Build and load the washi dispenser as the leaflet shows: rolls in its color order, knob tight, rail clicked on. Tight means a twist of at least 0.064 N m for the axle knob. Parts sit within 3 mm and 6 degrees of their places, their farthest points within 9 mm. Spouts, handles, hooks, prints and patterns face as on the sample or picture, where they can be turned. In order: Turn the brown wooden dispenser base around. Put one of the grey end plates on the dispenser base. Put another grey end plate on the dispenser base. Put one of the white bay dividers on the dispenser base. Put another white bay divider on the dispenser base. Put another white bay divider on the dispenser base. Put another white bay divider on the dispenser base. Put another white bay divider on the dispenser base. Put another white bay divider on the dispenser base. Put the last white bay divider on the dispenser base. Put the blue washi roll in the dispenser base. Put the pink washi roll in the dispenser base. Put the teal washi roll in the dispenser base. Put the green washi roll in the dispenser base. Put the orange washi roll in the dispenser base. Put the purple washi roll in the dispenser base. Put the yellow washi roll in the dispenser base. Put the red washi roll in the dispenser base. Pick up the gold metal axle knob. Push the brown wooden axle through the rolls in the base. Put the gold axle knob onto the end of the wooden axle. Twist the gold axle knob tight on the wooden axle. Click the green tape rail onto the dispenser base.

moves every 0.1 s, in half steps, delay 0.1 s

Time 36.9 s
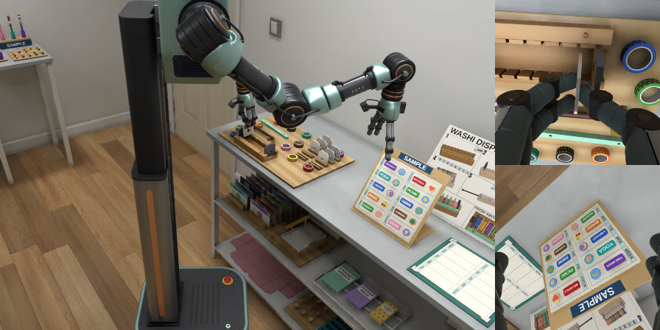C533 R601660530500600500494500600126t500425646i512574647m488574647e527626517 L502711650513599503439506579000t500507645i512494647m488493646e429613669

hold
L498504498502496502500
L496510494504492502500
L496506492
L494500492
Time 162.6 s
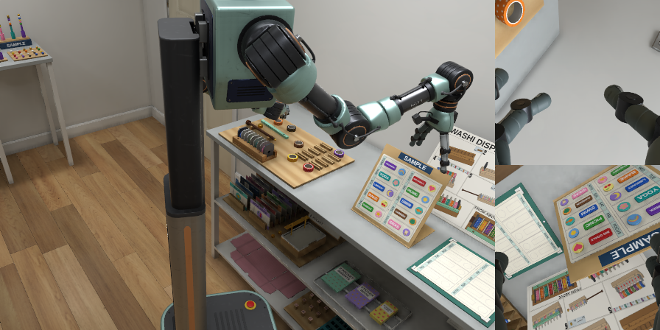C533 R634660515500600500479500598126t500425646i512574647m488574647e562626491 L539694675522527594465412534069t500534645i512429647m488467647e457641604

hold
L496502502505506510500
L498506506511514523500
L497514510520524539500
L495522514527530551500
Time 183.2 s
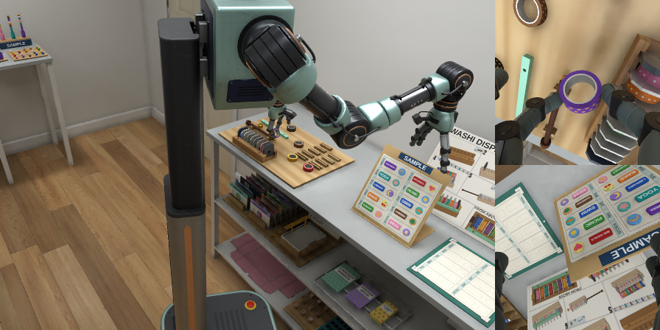C533 R634660516500600500479500598126t500425646i512574647m488574647e562626491 L529709638503596528435524428059t500530649i512429647m488479649e452630618

L399476516501550552500
L424488510500538538500
L450500507499524524500
L476504503501510512500
hold
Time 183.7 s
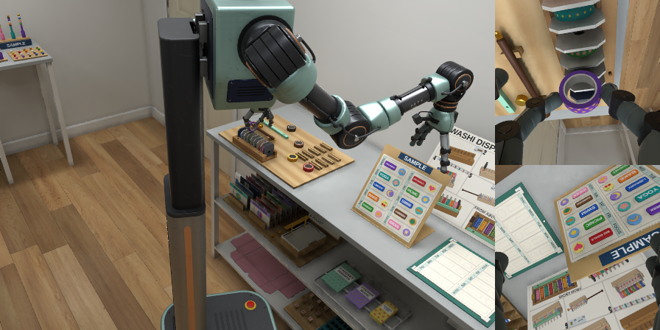C533 R633660516500600500479500598126t500425646i512574647m488574647e562626491 L508706641480593531410495456059t500530649i512429647m488479649e448618628

L498498500502500502500
hold
hold
L498506496498496500500
L498512494498492500500
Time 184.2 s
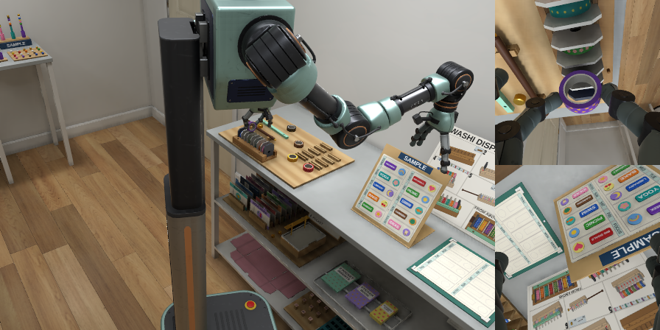C533 R634660516500600500479500598126t500425646i512574647m488574647e562626491 L508707641479593531410494456059t500530649i512429647m488479649e448619627

L494508500
L490502507
L492504504504500502500
L498506498506500506500
L504510492513500509500
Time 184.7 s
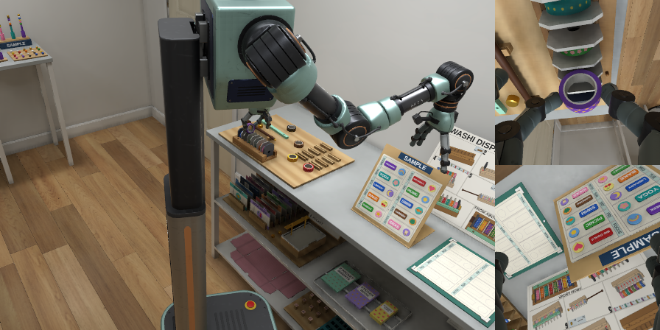C533 R634660516500600500479500598126t500425646i512574647m488574647e562626491 L507709642477592531412494453059t500530649i512429647m488479649e448621625

L505514490517500511500
L505520490515500511500
L504524492513500509500
L502526494508500506500
L500528494506502504500
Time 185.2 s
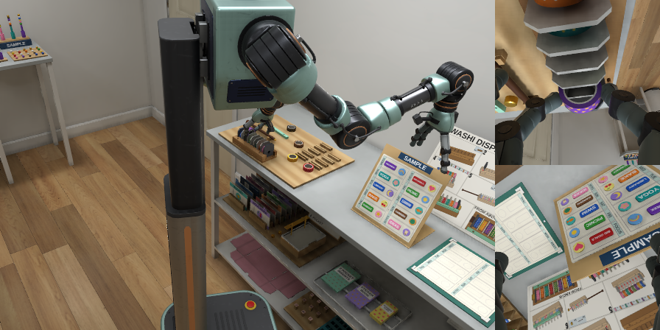C533 R634660515500600500479500598126t500425646i512574647m488574647e562626491 L508715640468585541413491452059t500530649i512429647m488479649e452637608

L500530496
L498530496
L500520498
L500512498
hold
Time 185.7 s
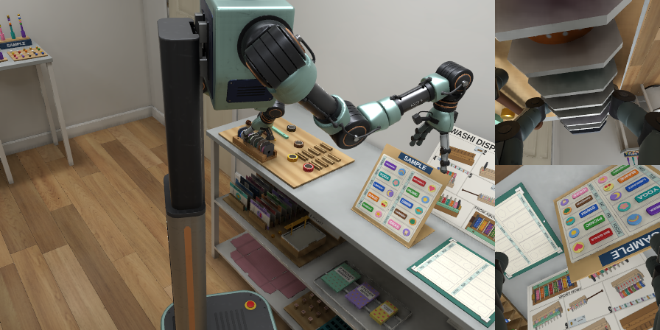C533 R633660516500600500479500598126t500425646i512574647m488574647e562626491 L508722640467584543413490452060t500531649i512429647m488479649e455641602

hold
L500502498
hold
hold
Lt500509499m500494500
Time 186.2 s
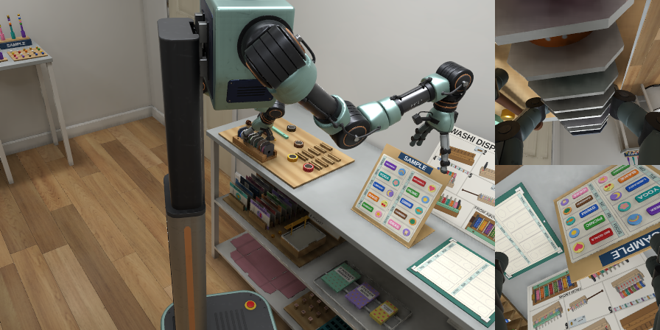C533 R633660515500600500479500598126t500425646i512574647m488574647e562626491 L508722640467584544413490453060t500531649i512429647m488479649e455642601

Lt500508499
Lt500508499
Lt500509499m500493500
Lt500509499m500492501
Lt500504500m500490502
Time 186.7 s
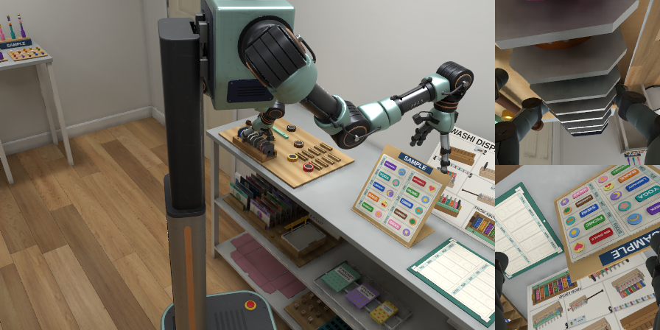C533 R634660515500600500479500598126t500425646i512574647m488574647e562626491 L508722640467584544413491452072t500541648i512429647m488475649e455642601

Lm500490501
Lt500498500m500490501
Lt500498500m500490501
Lm500490501
hold
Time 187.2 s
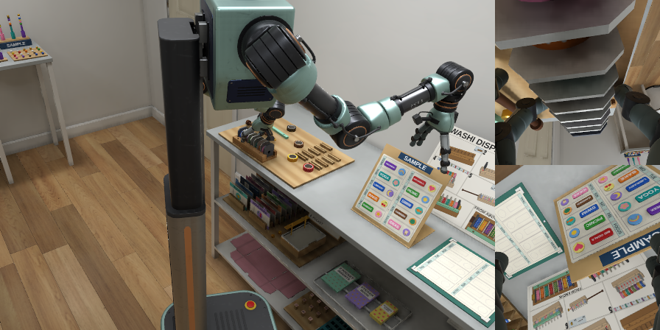C533 R634660515500600500479500598126t500425646i512574647m488574647e562626491 L508722640468584544413491452076t500543648i512429647m488470649e455642601

Lm500491501
Lt500497499m500499499
Lt500494499
Lt500494499
Rt500503499i500497500m500494500 Lt500494499m500502499
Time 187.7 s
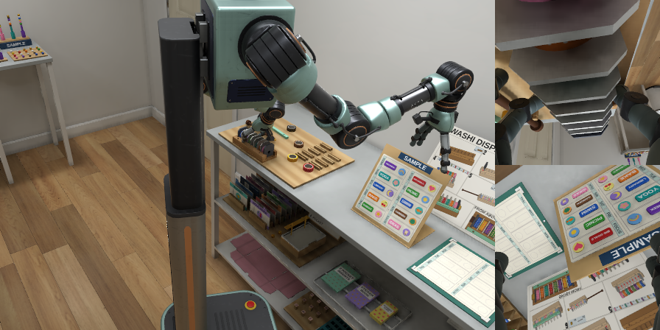C533 R634660516500600500479500598126t500425646i512574647m488574647e562626491 L508722640468584543412491453076t500539647i512429647m488464649e455642601

Rt500513504m500480505 Lm500502499
Rt500516505m500478505 Lm500502499
Rt500518504m500478503 Lm500502499
Rm500485501 Lm500501499
Rt500509500m500489499 Lm500501499
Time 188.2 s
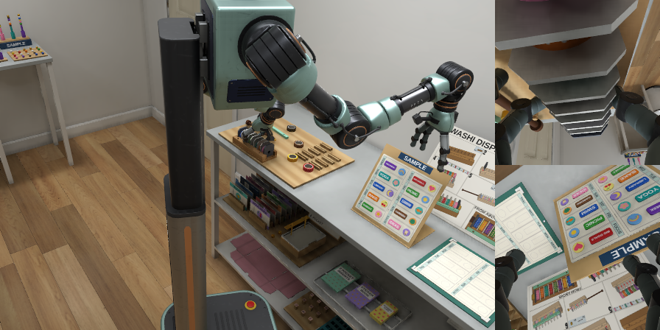C533 R634660516500600500479500598100t500443650i512570647m488550651e562626491 L508722640468584543412491453070t500535646i512429647m488467648e455642601

Rt500509499m500491498 Lt500499499
Rt500509499m500492497
Rt500511498m500492497
Rt500512497m500494497
Rt500511496m500496498
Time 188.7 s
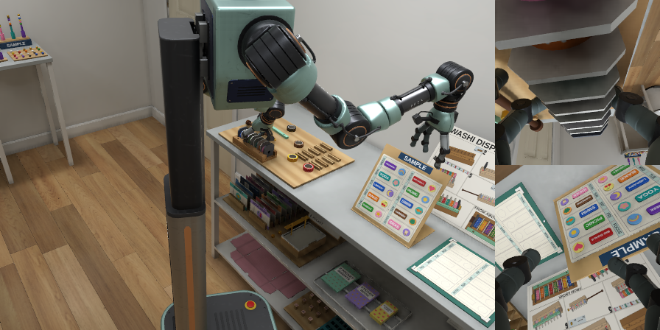C533 R634660516500600500479500598079t500457649i512571647m488536648e562626491 L508722640468584543412491453068t500534645i512429647m488468647e455642601

hold
hold
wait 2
R496496496
R496496494
hold
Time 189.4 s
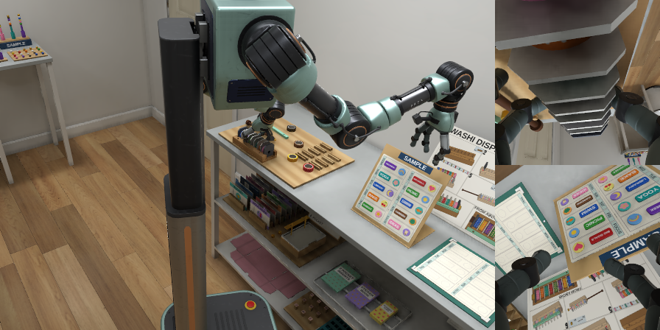C533 R633660515500600500479500598068t500466645i512571647m488533646e562626491 L508722640468584543412491453068t500534645i512429647m488468647e455642601

hold
hold
L500484498
L500470498
L498456498
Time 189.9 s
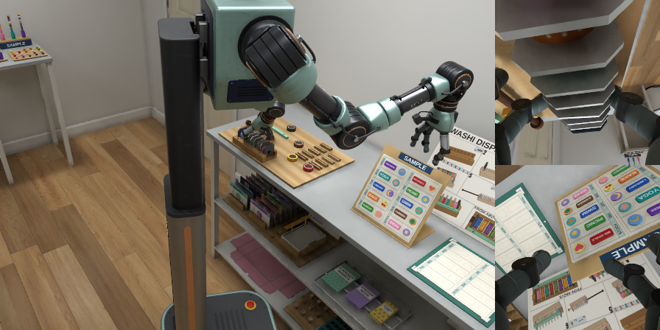C533 R633660515500600500479500598068t500466645i512571647m488533646e562627491 L508720640468584543412491453068t500534645i512429647m488468647e455641602

L498450498
L498456498
L498466498
L500480498
hold
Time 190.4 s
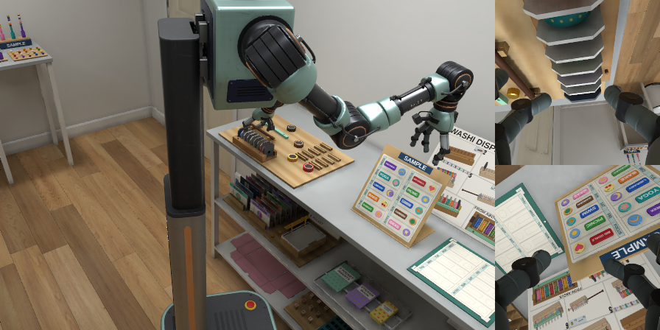C533 R633660515500600500479500598068t500466645i512571647m488533646e562627491 L508710640468584543412491453068t500534645i512429647m488468647e451637608

hold
hold
hold
hold
B500502503
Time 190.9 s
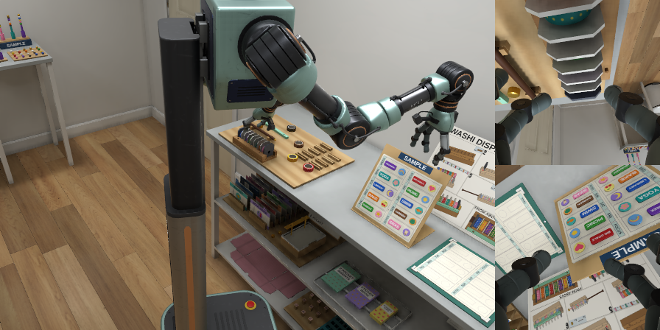C533 R633660515500600500479500598068t500466645i512571647m488533646e562626491 L508710640468584543412491453068t500534645i512429647m488468647e451636608

B499505509
B498510517
B498515526
B497520534
B496524542
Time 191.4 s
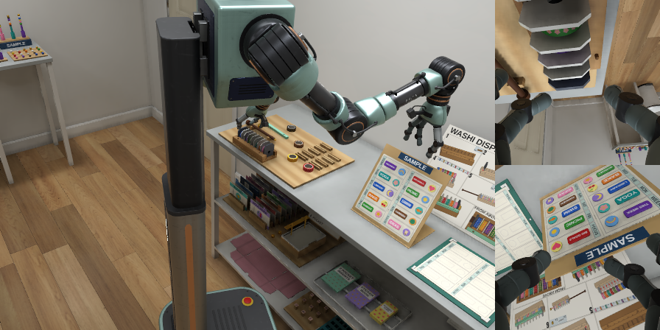C533 R631660528500600500473500596068t500466645i512571647m488533646e561627499 L499709645465584541416491447068t500534645i512429647m488468647e446636610

B495528549
B494531556
B493535562
B493537566
B492541573
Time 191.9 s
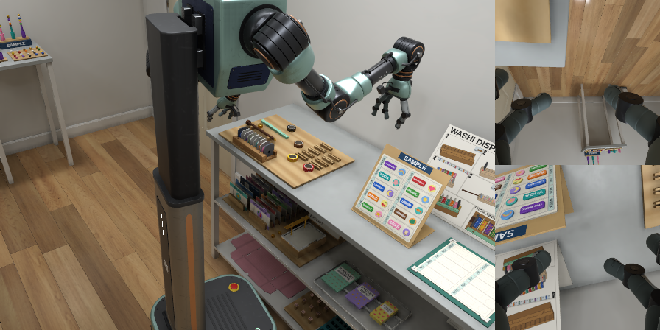C533 R617660574500600500454500589068t500466645i512571647m488533646e556627528 L464710662457584533428491431068t500534645i512429647m488468647e421636616

B491542575
B490544579
B490544579
B490547584
B490546582
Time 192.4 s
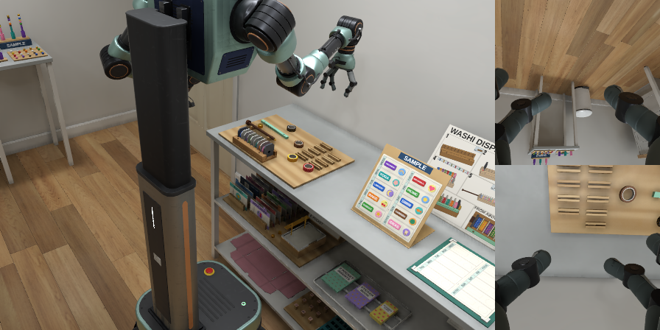C533 R582660632500600500430500572068t500466645i512571647m488533646e537627570 L409710671449584519451491413068t500534645i512429647m488468647e382636615

B490545581
B490545580
B491544578
B491543576
B492540573
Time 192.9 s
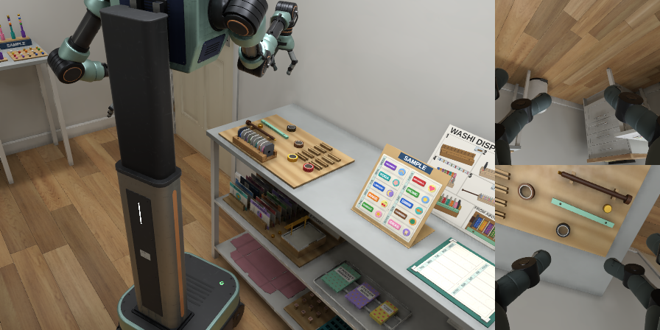C533 R529660679500600500412500547068t500466645i512571647m488533646e505627605 L353710664446584503480491403068t500534645i512429647m488468647e344636602

B493537567
B493535562
B494531555
B495527548
B496524543
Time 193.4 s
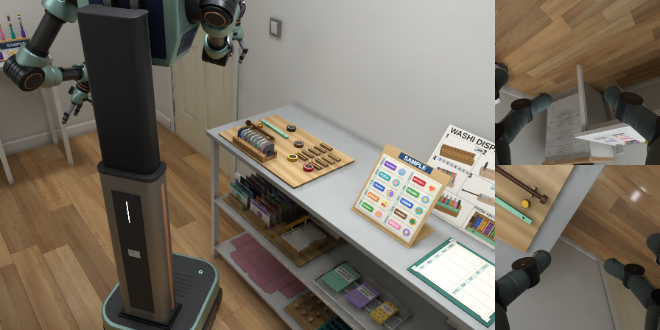C533 R480659702500600500403500525068t500466645i512571647m488533646e472627626 L312710647447584490503491400068t500534645i512429647m488468647e317636583

B497519535
B497515527
B498510517
B499506509
hold
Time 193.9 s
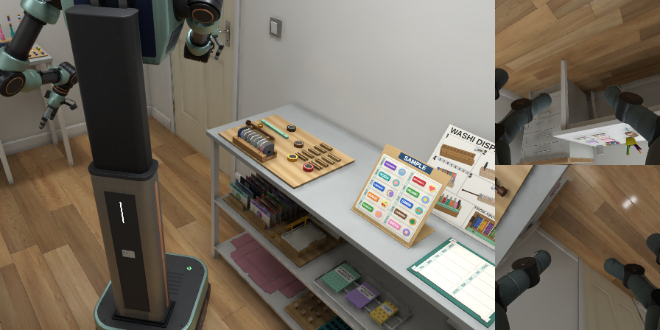C533 R456659709500600500401500515068t500466645i512571647m488533646e455627633 L296710636448584485514491401068t500534645i512429647m488468647e306637572

hold
hold
hold
hold
hold
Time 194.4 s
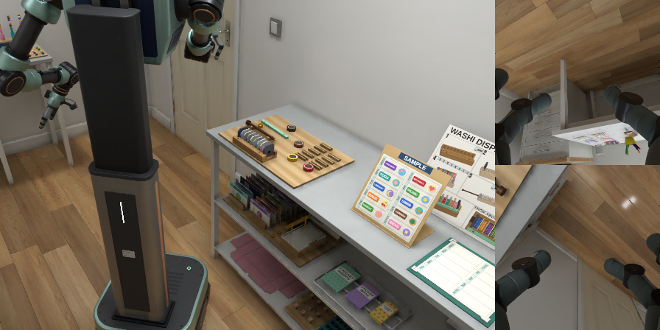C533 R457660709500600500401500515068t500466645i512571647m488533646e454627634 L296710636448584485514491401068t500534645i512429647m488468647e306637571

hold
hold
hold
R519498487498498494500
R525498485497496490500
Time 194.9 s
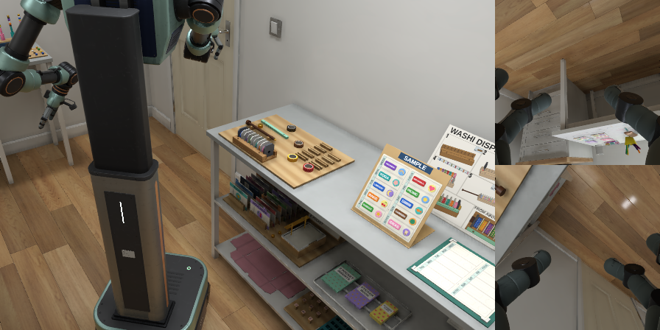C533 R457660709501600500401501515068t500466645i512571647m488533646e454627634 L296710636448584485514491401068t500534645i512429647m488468647e305636571

R515498489
hold
hold
hold
R518512491500498494500
R537526482499498490500
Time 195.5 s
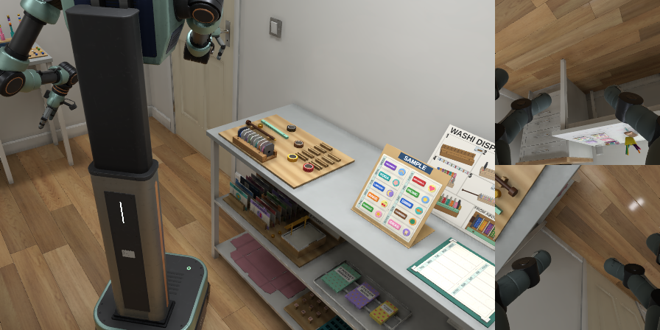C533 R460660707505600499401505513068t500466645i512571647m488533646e454627633 L296710636448584485514491401068t500534645i512429647m488468647e305636571

R558546471497498484500
R576558462497498478500
R586568457497498474500
R590572455496498472500
R590570453496496472500
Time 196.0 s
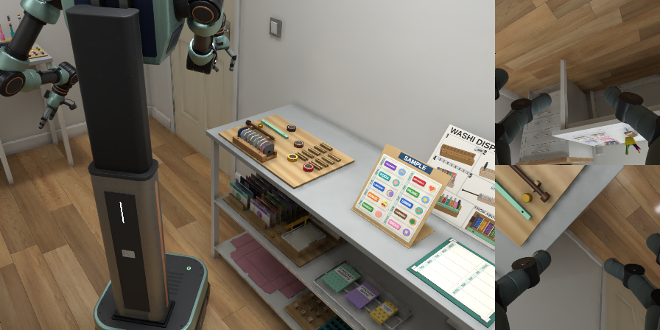C533 R476673700521598496403521511068t500466645i512571647m488533646e458635625 L296710636448584485514491401068t500534645i512429647m488468647e305636571

R589564451494494472500
R591558443492490470500
R593552437490488468500
R593546435488486469500
R594544431488484467500
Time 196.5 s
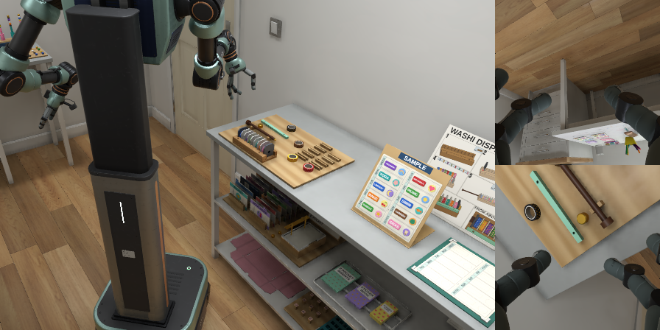C533 R502690686547588493412547502068t500466645i512571647m488533646e465645611 L296710636448584485514491401068t500534645i512429647m488468647e305636572

R592538427486480465500
R592534425482478465500
R592526423480474463500
R592520417476470461500
R589512413470464460500
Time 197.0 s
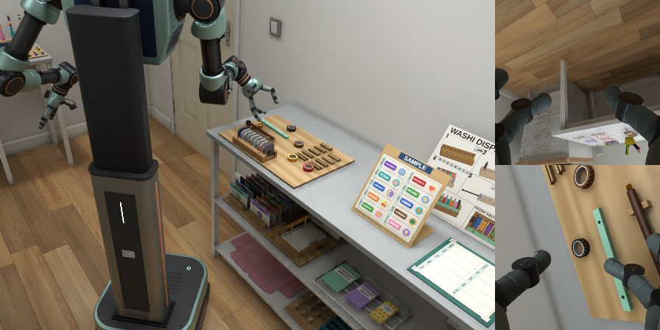C533 R528700667574567494433571478068t500466645i512571647m488533646e472651592 L296710636448584485514491401068t500534645i512429647m488468647e305637572

R585506413468460458500
R579500416462454458500
R570496420458450458500
R552492429456448460500
R538494434452446463500
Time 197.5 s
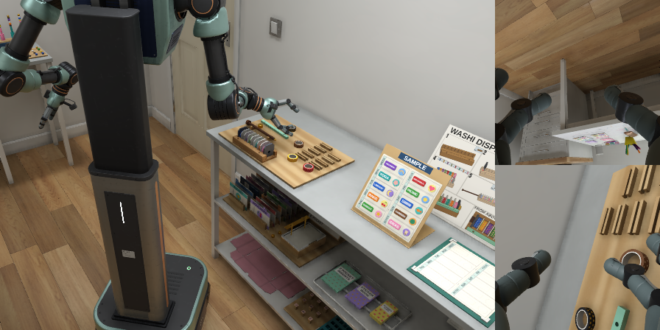C533 R550700645593535511480574435068t500466645i512571647m488533646e482651566 L296710636448584485514491401068t500534645i512429647m488468647e306637572

R525496443452448465500
R513498447452448469500
R501502450450446471500
R491506452450446473500
R481514449446444473500
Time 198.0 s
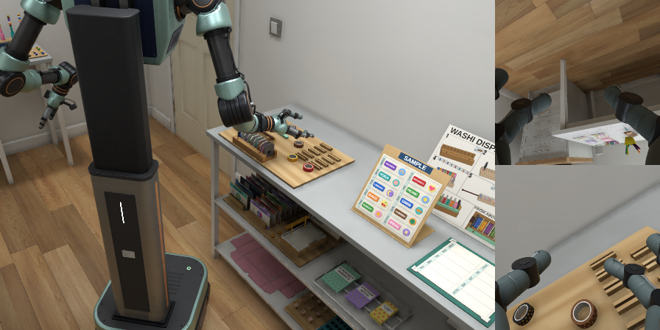C533 R556699631587518546538535415068t500466645i512571647m488533646e492642541 L296710636448584485514491401068t500534645i512429647m488468647e306637572

R473520451449446477500
R471538452451450479500
R472556455457454480500
R478568469469468486500
R487572485482482493500
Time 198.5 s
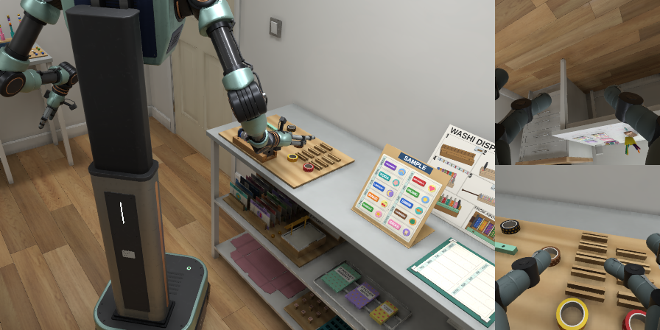C533 R549708618562530573578486439068t500466645i512571647m488533646e499629528 L296710635448584485514491401068t500534645i512429647m488468647e306637572

R494564494492492498500
R498550498
R500526500
R500508500
hold
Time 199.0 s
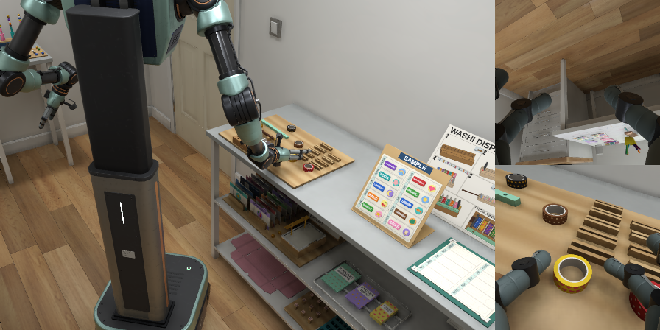C533 R547723616556534575583478448068t500466645i512571647m488533646e495637534 L296710636448584485514491401068t500534645i512429647m488468647e306637572

hold
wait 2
R498498502
hold
hold
R500500500
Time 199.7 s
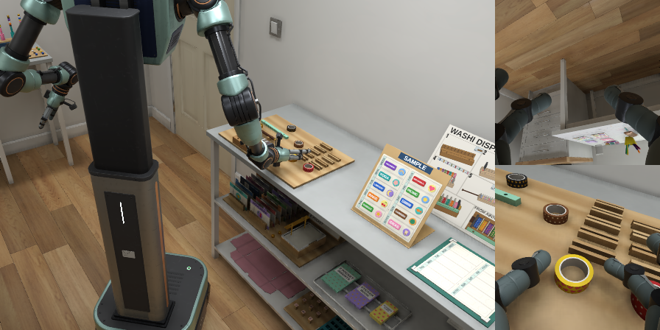C533 R547723616556534575583479448068t500466645i512571647m488533646e495637534 L296710636448584485514491401068t500534645i512429647m488468647e306637572

hold
R500502500
R500510500
R500518498
R500522498
R500520500
R500514500
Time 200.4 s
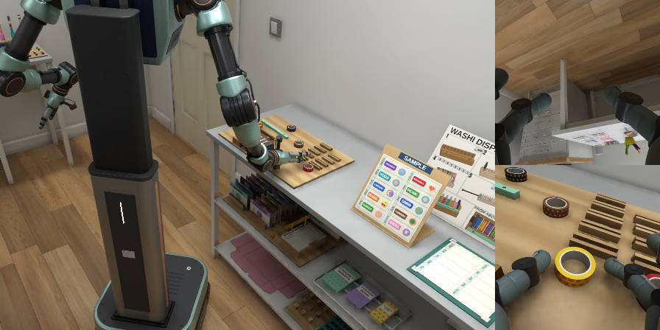C533 R547727616556534575583479448068t500466645i512571647m488533646e493639537 L296710635448584485514491401068t500534645i512429647m488468647e306637572

R500508500
hold
Rt500499501
hold
Rt500499501
Rm500494500
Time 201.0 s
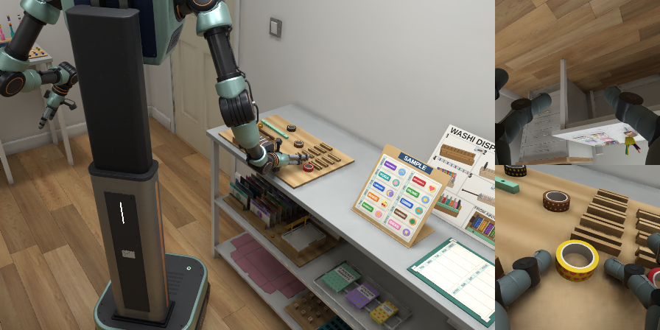C533 R547729616556534575583479448068t500467646i512571647m488533646e493640539 L296710635448584485514491401068t500534645i512429647m488468647e306637572

Rt500502500m500496502
Rt500505502
Rm500496501
Rm500496501
Rt500503501m500495501
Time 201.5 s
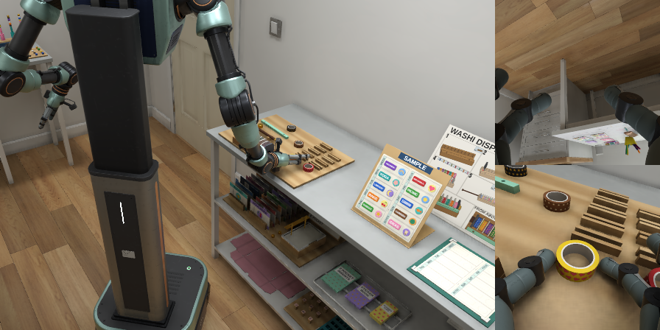C533 R547729616556534575583479448062t500470647i512571647m488528648e493640539 L296710636448584485514491401068t500534645i512429647m488468647e306637572

Rt500503501m500495501
Rt500503500m500494500
Rt500503500m500493499
Rm500493499
hold
hold
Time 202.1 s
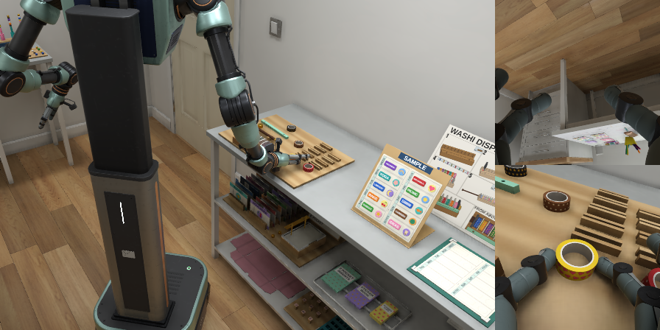C533 R547729616556534575583479448059t500471648i512571647m488524649e493640539 L296710635448584485514491401068t500534645i512429647m488468647e306637572

R502478500
R500452500500502500500
R494420504506508502500
R484402509514518505500
R469408518529536512500
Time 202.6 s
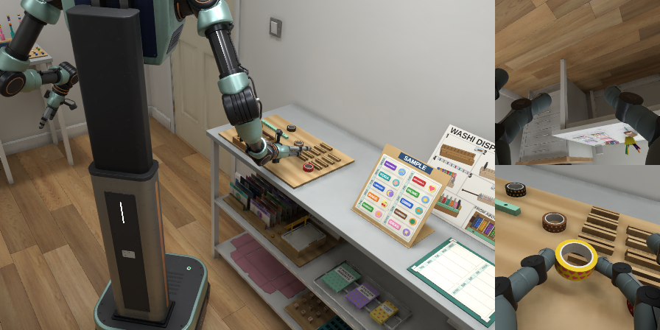C533 R546716617559533574580481444059t500471649i512571647m488524650e495635531 L296710636448584485514491401068t500534645i512429647m488468647e306637572

R459432526539552518500
R454462533545560522500
R452486535545562524500
R452498537542562530500
R452498537536560536500
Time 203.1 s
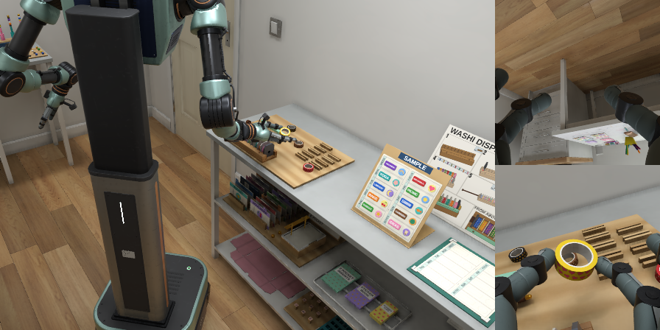C533 R535704624585525547542521412059t500471649i512571647m488524650e478640532 L296710636448584485514491401068t500534645i512429647m488468647e306637572

R452496537530558544500
R454496535527554551500
R456496534521548557500
R458496532517542563500
R458496532514532569500
